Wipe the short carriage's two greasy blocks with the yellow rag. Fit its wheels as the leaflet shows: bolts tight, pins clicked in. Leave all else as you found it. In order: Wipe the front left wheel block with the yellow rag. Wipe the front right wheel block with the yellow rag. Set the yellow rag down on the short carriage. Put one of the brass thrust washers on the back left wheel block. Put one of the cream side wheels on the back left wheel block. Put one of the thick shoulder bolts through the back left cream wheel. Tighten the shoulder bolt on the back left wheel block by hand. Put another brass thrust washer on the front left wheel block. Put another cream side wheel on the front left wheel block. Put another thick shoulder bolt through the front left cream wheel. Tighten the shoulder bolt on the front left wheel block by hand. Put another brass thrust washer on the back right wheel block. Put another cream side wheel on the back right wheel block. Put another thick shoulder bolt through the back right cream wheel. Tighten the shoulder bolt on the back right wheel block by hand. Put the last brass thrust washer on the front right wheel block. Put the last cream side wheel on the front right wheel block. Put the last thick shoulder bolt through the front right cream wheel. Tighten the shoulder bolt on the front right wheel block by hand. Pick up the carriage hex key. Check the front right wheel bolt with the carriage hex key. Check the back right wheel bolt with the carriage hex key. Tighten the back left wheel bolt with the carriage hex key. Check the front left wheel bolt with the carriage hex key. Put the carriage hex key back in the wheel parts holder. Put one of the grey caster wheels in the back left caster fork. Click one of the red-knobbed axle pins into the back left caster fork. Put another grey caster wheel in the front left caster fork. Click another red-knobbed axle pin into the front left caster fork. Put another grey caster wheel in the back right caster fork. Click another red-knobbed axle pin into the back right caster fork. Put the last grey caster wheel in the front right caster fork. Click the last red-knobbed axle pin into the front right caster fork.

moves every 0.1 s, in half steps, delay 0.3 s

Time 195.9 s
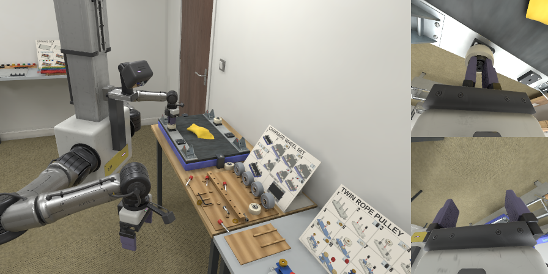C528 R465655398500600500477500403094e388629381 L459703687500600500567500426015e379655672

L500500500500500500508
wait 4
L500500500500494500500
L500500500500462500500e502506500
L500500500500428500500
Re500498500 L500500500500402500500e500506500
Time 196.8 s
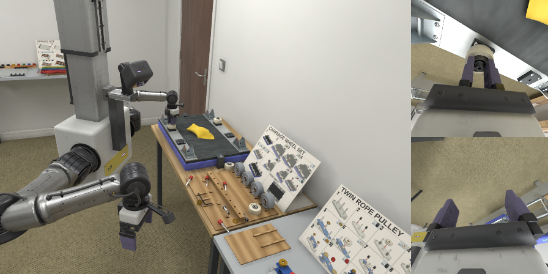C528 R465655398500600500477500403094e388629381 L459703687500600500567500426023e379655672

L500500500500388500500
L500500500500382500500e502502500
L500500500500380500500e502504500
L500500500500380500500e502504500
L500500500500380500500e502502500
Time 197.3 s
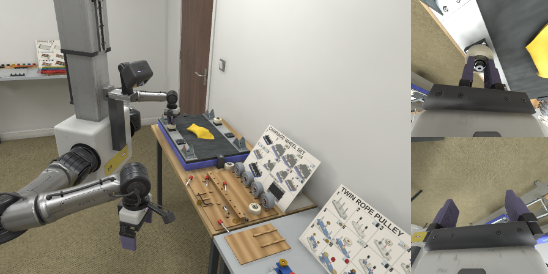C528 R465655398500600500477500403094e388629381 L459703687500600500597500475023e379656672

L500500500500380500500e502502500
L500500500500380500500e502502500
L500500500500382500500e502502500
L500500500500380500500e502502500
L500500500500380500500e502502500
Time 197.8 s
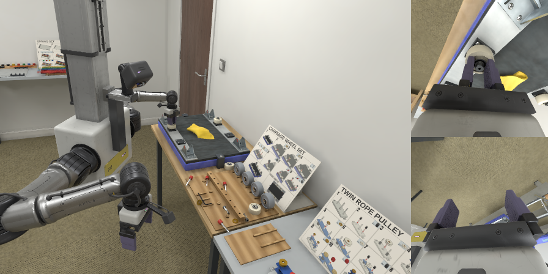C528 R465655398500600500477500403094e388630381 L459703687500600500556500583023e379657672

L500500500500382500500e502502500
L500500500500380500500e502504500
L500500500500380500500
L500500500500382500500e502502500
L500500500500380500500e502506500
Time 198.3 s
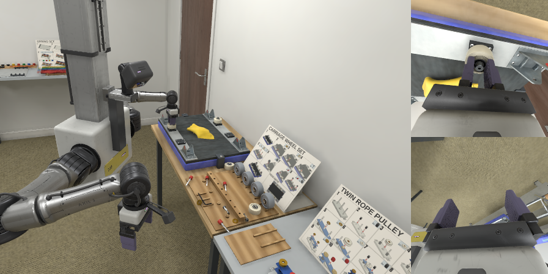C528 R465655398500600500477500403094e388629381 L459703687500600500460500592023e379657672

L500500500500380500500
L500500500500380500500e502504500
L500500500500380500500
L500500500500382498500e500506500
Re500500500 L500500500500392500500
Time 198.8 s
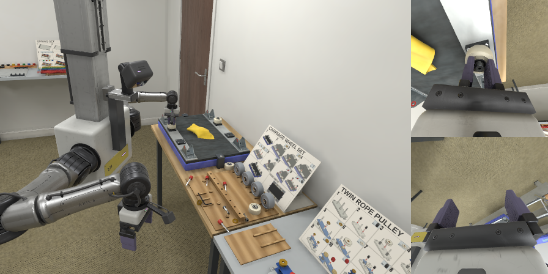C528 R465655398500600500477500403094e388629381 L459703687500600500400500493023e379658672

L498498500500408500500e502506500
Re498492500 L500500500500444500500
Le500512500
L500498500
hold
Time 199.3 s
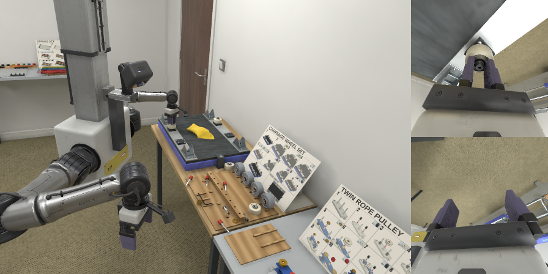C528 R465654398500600500477500403094e388629381 L459702687500600500454500411023e379658672

L500498500500500500477
hold
hold
hold
hold
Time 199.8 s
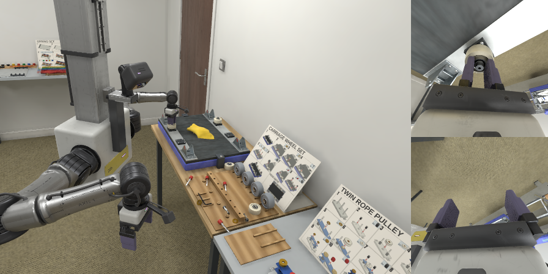C528 R465655398500600500477500403094e388630381 L459702687500600500462500408023e379659672

hold
L500500500500506500500
L500500500500538500500
L500500500500572500500e502502500
L500500500500598500500
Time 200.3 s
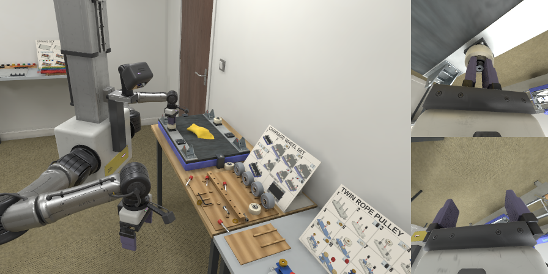C528 R465655398500600500477500403094e388630381 L459703687500600500462500408015e379659672

L500500500500612500500e500498500
L500500500500618500500
L500500500500620500500e500498500
L500500500500620500500
L500500500500620500500e502500500
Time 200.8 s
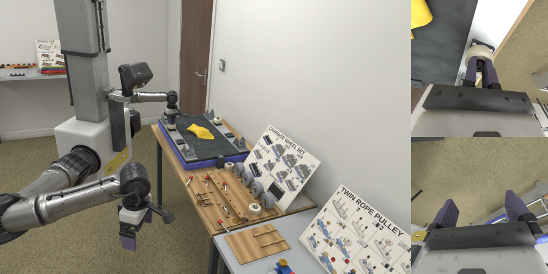C528 R465655398500600500477500403094e388630381 L459703687500600500417500444015e379659672

L500500500500620500500
L500498500500620500500e502500500
L500498500500620500500
Re500500498 L500498500500620500500e500502500
L500498500500618500500
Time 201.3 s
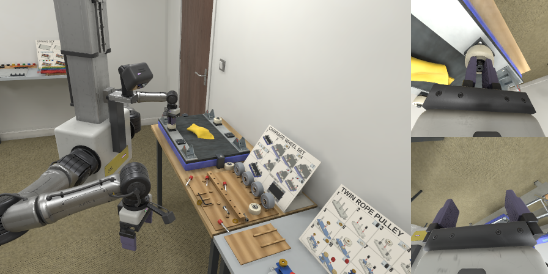C528 R465655398500600500477500403094e388630382 L459703687500600500419500559015e379658672

L500498500500618500500e502498500
L498498500500620502500e500502500
L500498500500620500500
L500498500500620500500e502500500
L500498500500620500500
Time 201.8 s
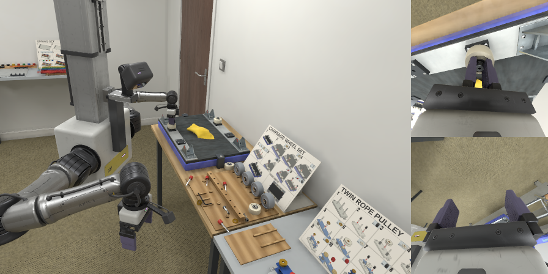C528 R465655398500600500477500403094e388630381 L459703687500600500506500600015e379658672

L500498500500620500500e500500500
L500498500500620500500
L500498500500620500500e502498500
L500498500500618500500e502500500
L500498500500608500500
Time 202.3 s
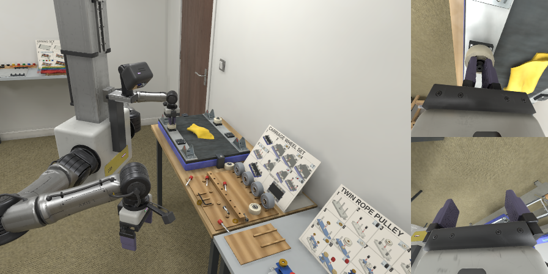C528 R465655398500600500477500403094e388630381 L459703687500600500596500527015e379658672

L500498500500592500500e502498500
L500498500500556500500
hold
hold
L500498500500500500500
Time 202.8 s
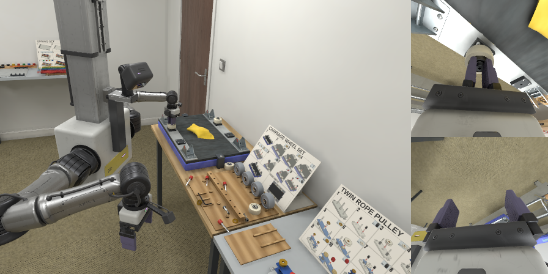C528 R465655398500600500477500403094e388630381 L459703687500600500579500438015e379657672

hold
L500498500500500500510
L500498500500500500508
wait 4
L500500500500494500500
L500500500500462500500e502502500
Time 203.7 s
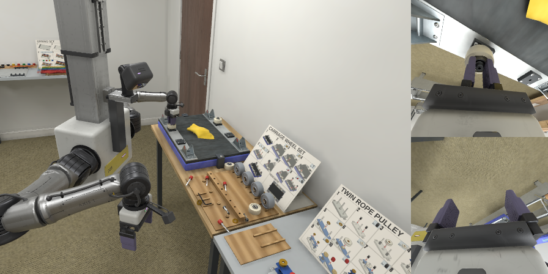C528 R465655398500600500477500403094e388630381 L459703687500600500567500426023e379657672

L500500500500428500500
L500500500500402500500e502502500
L500500500500388500500e502504500
L500500500500382500500e502502500
L500500500500380500500e502500500
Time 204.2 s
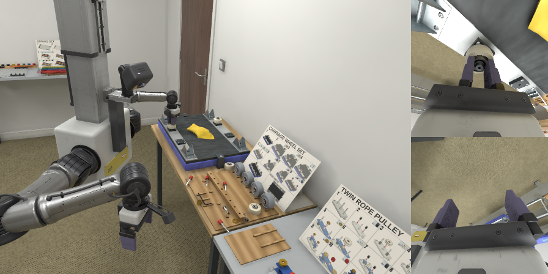C528 R465655398500600500477500403094e388630381 L459703687500600500585500447023e379657672

L500500500500380500500e502502500
L500500500500380500500
L500500500500380500500e502500500
L500500500500380500500e502504500
L500500500500380500500e502504500
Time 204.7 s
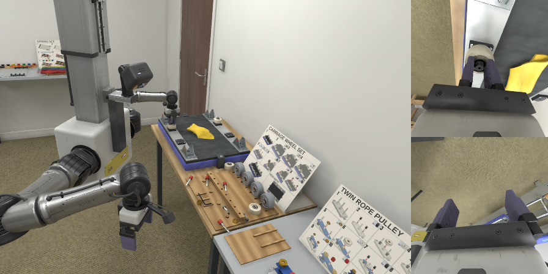C528 R465655398500600500477500403094e388630381 L459703687500600500591500541023e379658672

L500500500500382500500e500504500
L500500500500380500500
L500500500500380500500e500502500
L500500500500380500500
L500500500500380500500e500504500
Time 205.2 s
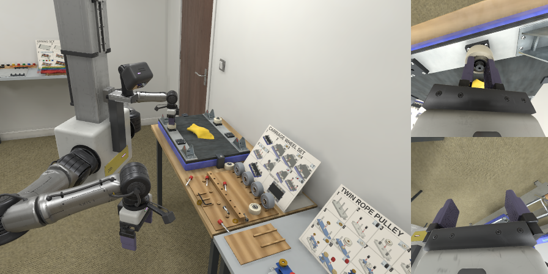C528 R465655398500600500477500403094e388630381 L459703687500600500493500600023e379658672

L500500500500380500500
L500500500500380500500e500504500
L500500500500380500500
L500500500500382498500e500504500
Re496494501 L500500500500380498500
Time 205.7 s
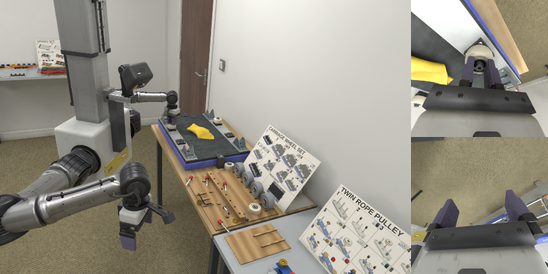C528 R465655398500600500477500403094e388630381 L459703687500600500407500537023e379658672

L500498500500382500500e502504500
L500498500500392500500
L500502500500408500500e502508500
L500500500500444500500
L500500500
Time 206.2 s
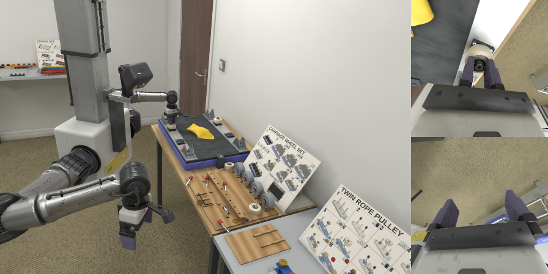C528 R465654398500600500477500403094e388629382 L459702687500600500419500441023e379658672

hold
L500500500500500500500
hold
L500500500500500500477
hold
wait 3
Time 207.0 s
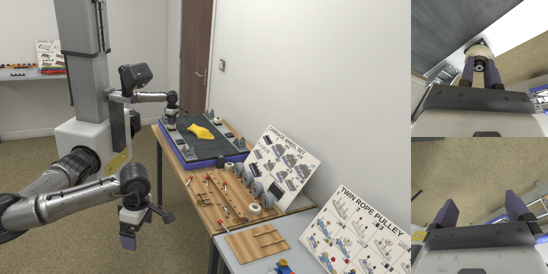C528 R465655398500600500477500403094e388630382 L459703687500600500462500408023e379659672

hold
L500500500500506500500
L500500500500538500500
L500500500500572500500e502498500
L500500500500598500500
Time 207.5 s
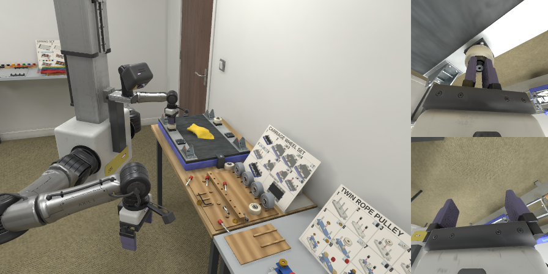C528 R465655398500600500477500403094e388630382 L459703687500600500462500408015e379659672

L500500500500612500500e502500500
L500500500500618500500
Re500498500 L500500500500620500500e500504500
L500500500500620500500
L500500500500620500500e502498500
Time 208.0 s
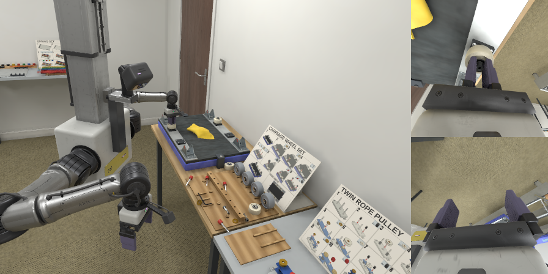C528 R465655398500600500477500403094e388630382 L459703687500600500417500444015e379658672

L500500500500620500500
L500500500500620500500e502500500
L500500500500620500500
L500500500500620500500e502500500
L500500500500620500500e502502500
